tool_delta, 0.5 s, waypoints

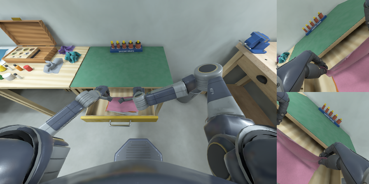R -15 586 351, -1 99 15, -9 -15 98, 0, tips 18 45 125, 26 54 126, 7 49 125, -10 43 56, -22 42 51. L -230 587 361, 1 99 14, -9 14 -99, 0, tips 14 -43 125, 23 -51 126, 9 -52 126, -10 -43 56, -22 -42 51. Base. Head 0 56. Camera 1400, 0 83 56, 100 0 0

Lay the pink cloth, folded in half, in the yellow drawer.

R501487516499500500500t500526489i494485494m498488494r500500500l500500500 L500513516501500500500t504475489i496514494m497512493r500500500l501501500 B500500500 E500500
